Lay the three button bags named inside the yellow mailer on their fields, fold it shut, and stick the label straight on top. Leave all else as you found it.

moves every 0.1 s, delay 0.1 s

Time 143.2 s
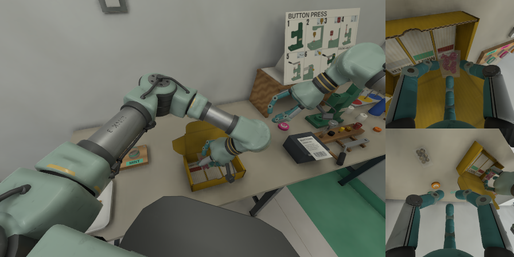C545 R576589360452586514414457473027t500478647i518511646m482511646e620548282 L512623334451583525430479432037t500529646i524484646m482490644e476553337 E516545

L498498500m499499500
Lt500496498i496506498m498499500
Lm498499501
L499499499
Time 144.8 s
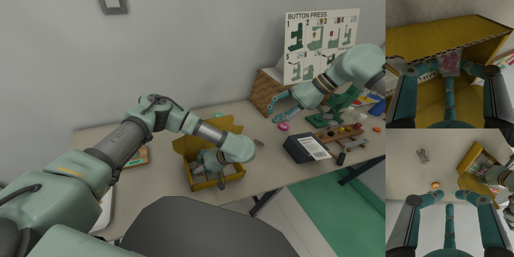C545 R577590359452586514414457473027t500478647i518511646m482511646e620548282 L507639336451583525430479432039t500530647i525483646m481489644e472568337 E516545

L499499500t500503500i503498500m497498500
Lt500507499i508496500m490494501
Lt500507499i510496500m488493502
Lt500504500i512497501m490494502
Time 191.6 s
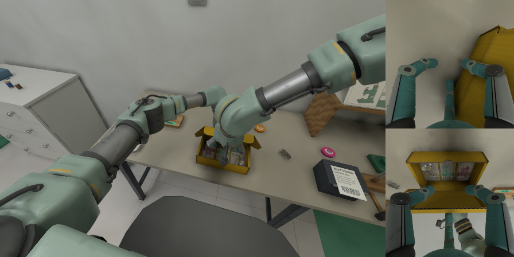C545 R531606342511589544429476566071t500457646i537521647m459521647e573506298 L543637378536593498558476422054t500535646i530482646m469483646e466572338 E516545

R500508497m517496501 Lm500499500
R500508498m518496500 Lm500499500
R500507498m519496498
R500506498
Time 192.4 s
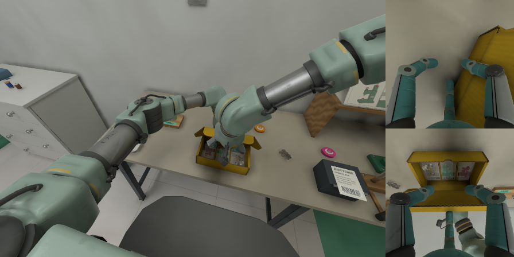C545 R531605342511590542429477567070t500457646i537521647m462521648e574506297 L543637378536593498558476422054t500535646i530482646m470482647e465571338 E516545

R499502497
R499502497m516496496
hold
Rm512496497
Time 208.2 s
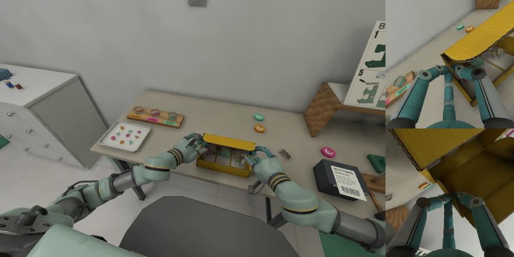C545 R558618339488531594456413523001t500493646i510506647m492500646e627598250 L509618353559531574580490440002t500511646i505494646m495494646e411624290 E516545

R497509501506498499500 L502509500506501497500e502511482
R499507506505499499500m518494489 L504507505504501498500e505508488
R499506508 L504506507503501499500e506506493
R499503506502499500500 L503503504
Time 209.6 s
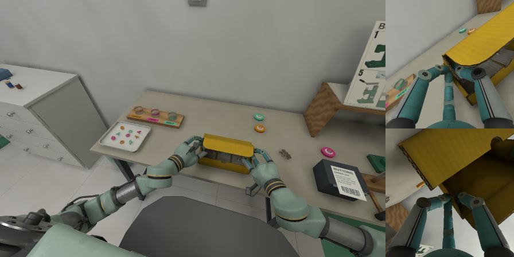C545 R558622341488523596455412516003t500492646i510507647m491500646e625601248 L510622355560523576579493440002t500511646i506494646m495494646e413628284 E516545

R503497498t500496500i504502500m497502500
R503498498t500488500i508504500m492507501
R502498497t500486500i506503500m493507501
R499496490t500487500m495506501e503497497
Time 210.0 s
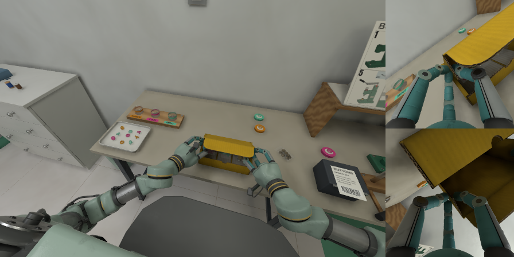C545 R560622341487523596455412515018t500484646i516510647m485505646e626600247 L511622355560523576579492439001t500511646i506495646m495495646e413628284 E516545

R496495481t500494500i502500499m498504500e503499494
R495496470498502498500t500501501e502503490
R495500465496503496500t500504501e500505490
R497501474497503496500e501498500
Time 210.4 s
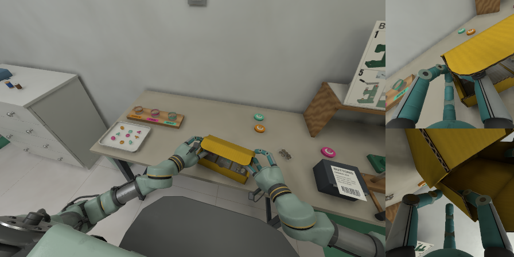C545 R559621333488525596454413517027t500476647i518511646m482510647e627600244 L511622354561523576579492439000t500510646i506496646m495496646e412628284 E516545

R499500487t500502500e504487513
Re505479522
Ri498497500e505476525
Re503475526
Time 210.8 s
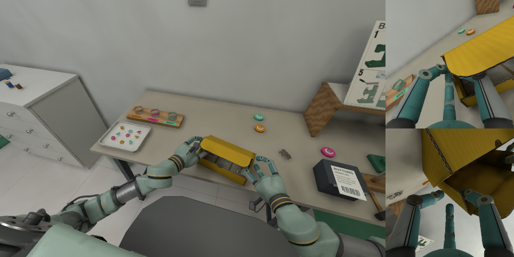C545 R558622329491527596452414519028t500479647i520513647m482510647e629594250 L511622354561523576579492439000t500511646i506497646m495496645e412628284 E516545

Ri497496499e502475526
Ri496496499e500474527
Ri496496498e498475527
Ri496496498e496474528
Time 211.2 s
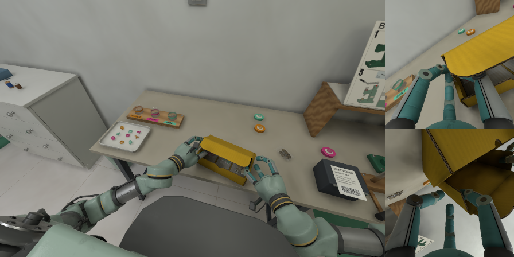C545 R558622329491527596452414519027t500479647i520512648m482510647e629586259 L511622354561523576579492439000t500511646i506497646m495496645e412628284 E516545

Re495474528
Ri496495498e493474528
Ri495495497e491475528
Re488475529
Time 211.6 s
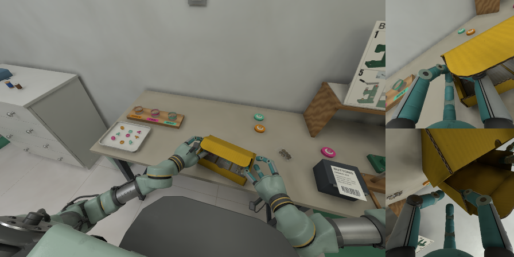C545 R558622329491527596452414519027t500479647i520512648m482510647e628579266 L511622354561523576579492439000t500511646i506497646m495496645e412628284 E516545

Re487475529
R500501498498501498500t500495499i499497497m496502500e485479527
R501509494494505494500t500487500i508502498m489507500e485494521
R499517490490508490500t500481500i516506498m483510500e484513514
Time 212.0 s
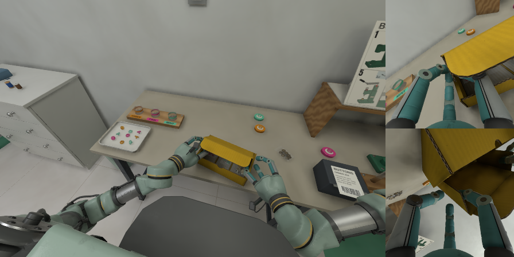C545 R558622329491527596452415520028t500478647i520512647m481511647e624570276 L511622354561523576579492439000t500511646i506497646m495496645e412628284 E516545

R491521489487510487500i517507498e479530512
R479519491485510487500i513506499e472540513
R465511492483510488500i504504501e460547517
R459504492483508489500i499501502e454549515
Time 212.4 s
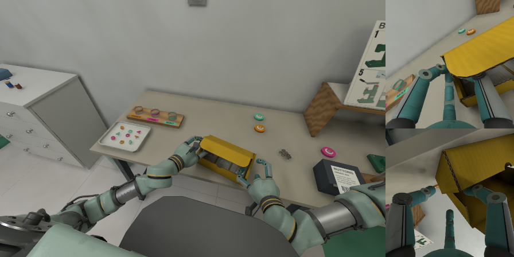C545 R556629326506541591444426537065t500459647i537519645m466520647e616578281 L510622354561523576579492439000t500510646i506497646m495496645e412628284 E516545

R464499492486505492500
R474497494490502495500i505498502
R483495496493501497500i508499502m503503500
R486494497494500497500i509499502m503504501
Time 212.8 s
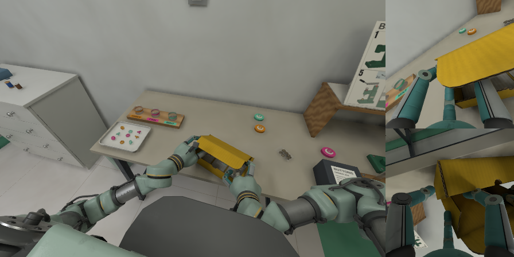C545 R545629323519555581441440554063t500459647i529522646m461515646e602596285 L510622355560523576579492440000t500509646i505494646m495496646e412628284 E516545

R485493497495500497500i510499501m505508501
R480492498495499499500i509498501m506511501e479495518
R480492498494499499500i509497500m505514501e474449547
R479482499491499496500i509496500m505516501e465405570
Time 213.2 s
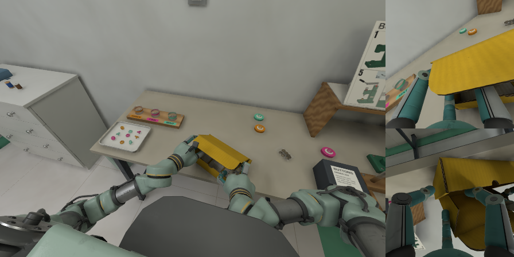C545 R540628322520559578441444558064t500459647i533523647m463510646e597601284 L510622355560523577580493440001t500509646i504492646m494496646e412628284 E516545

R477469498486499494500i509495500m505520501e454388566
R475456500481497494500m505523501e463403543
R476448504479494496500i508497500m506528501e483427519
R482449514478490499500i509500500m509532501e511459501
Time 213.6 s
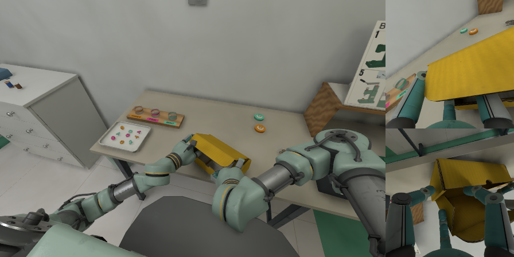C545 R534618320523571566440457567064t500459647i533516647m457502645e584560306 L508622356561523576579491439002t500507644i503488646m495495646e410626284 E516545

R491454527478488501500i511503500m512534501e526488491
R501464540478488502500i502503500m513536501e530512487
R506472549479488503500i493502499m515525501e523525488
R506485547482490504500t500512498i488499498m516516501
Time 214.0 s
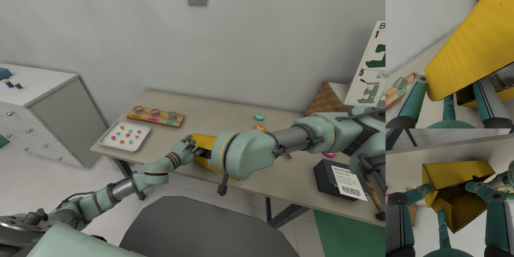C545 R532603329517586548433474570075t500448647i541519647m460501644e593556303 L508623357561524575579490439008t500506644i494480642m495493646e409626285 E516545

R504499540486492504500m511516502
R500509527491495503500
hold
hold
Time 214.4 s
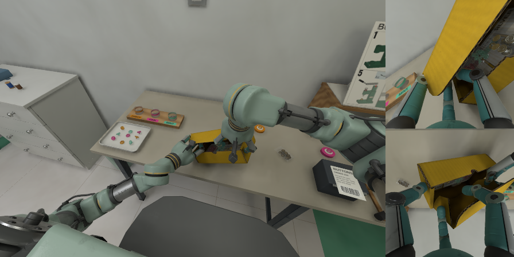C545 R536600341513592537428483567065t500445646i534515645m472494640e595561302 L507623358560523577580491440009t500506644i493479642m494491647e410627284 E516545

R491511505497500504500
hold
hold
R495512502499501507500
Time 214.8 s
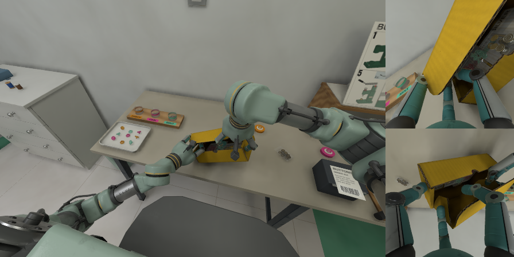C545 R537600341512592537427483566065t500445646i534514645m472494640e595561302 L508623358560522577580492441010t500506644i493479642m494491647e411627284 E516545

R501512499501500510500
R507512496502499512500
R510511495503499513500e521541478
R512511495503499513500
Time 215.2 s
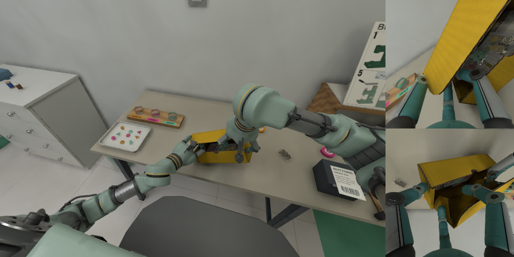C545 R540601340505591540427476564062t500447646i534516645m473498641e602569297 L509622357560522577580492440008t500506644i494481643m494492647e412628284 E516545

R512511494504499513500
R512511495505499513500
R512511495506498514500 Li495523492
R513512496507498514500
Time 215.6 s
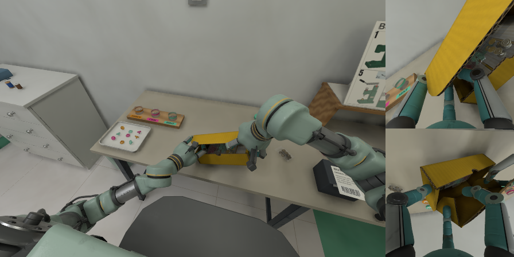C545 R544603337494589544430464562055t500453646i531517645m477507643e608578289 L509622356560523577580492440007t500508645i494483643m494495646e412628284 E516545

R513513496507498515500 Li495521493m516509489
R513514497508498515500i499500501e507552455
R512515497509498515500t500504500i501501501m496505501 Lt500488493i494521491
R512516498509499514500t500502500i503502501m495505501
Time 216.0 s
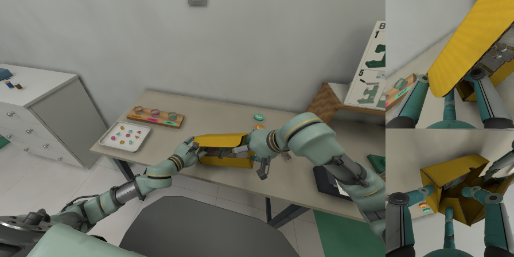C545 R548608336477583551435448556055t500456646i530517645m475513644e613595275 L510622355560523576580492440006t500509646i495485643m494496646e412628283 E516545

R511516499509499514500m495505502 Li494521491m516510488
R509516500509498513500t500501501i503502501m495504502
R508517500509498512500i503501500m496504501
R506518501508499510500t500503500i501500500m495505501 Lm516509489
